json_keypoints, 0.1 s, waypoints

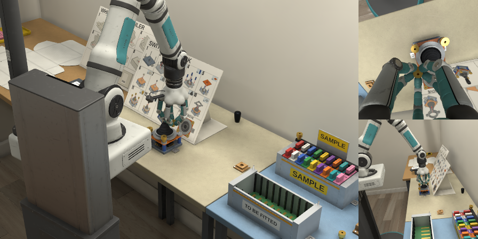R 479 49 924, -2 2 -100, 98 22 -1, 18, tips 0 -18 143, 15 -5 143, 9 13 143, -10 13 143, -16 -5 143. Base. Camera -980 -1042 2034, 69 50 -52, 59 -81 0
{"arm": {"points": [481.1, 46.1, 1043.5, 460.7, 44.7, 923.7, 497.4, 52.9, 923.3], "thumb": [0.0, -17.6, 143.2], "index": [15.4, -5.2, 143.0], "middle": [9.5, 12.7, 142.8], "ring": [-10.4, 13.5, 142.6], "little": [-15.7, -5.3, 143.1]}, "base": [0.0, 0.0, 0.000]}

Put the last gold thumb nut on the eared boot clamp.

{"arm": {"points": [506.9, 42.4, 1035.7, 495.1, 38.1, 915.8, 511.8, 53.1, 915.7], "thumb": [0.0, -14.6, 141.6], "index": [8.9, -2.5, 139.3], "middle": [6.1, 8.2, 139.6], "ring": [-7.5, 9.0, 140.1], "little": [-9.0, -2.9, 139.3]}, "base": [0.0, -0.2, 0.000]}
